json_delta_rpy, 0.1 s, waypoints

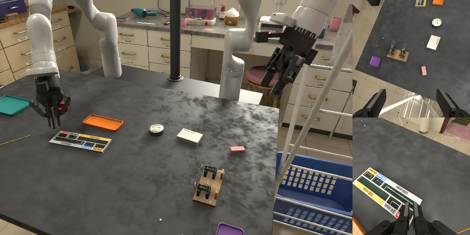R 644 -101 65, 44 41 -80, 68 -73 0, 7. L 454 515 242, 30 -26 -92, -91 -37 -19, 85. Camera 1084 545 536, -75 -35 -56, -43 90 1

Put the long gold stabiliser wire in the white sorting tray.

{"right": {"position": {"x": 6.8, "y": -47.9, "z": -6.5}, "rotation": {"roll": -4.5, "pitch": 4.7, "yaw": 9.0}, "grip": 0.10}, "left": {"position": {"x": -0.1, "y": 0.2, "z": 0.0}}}
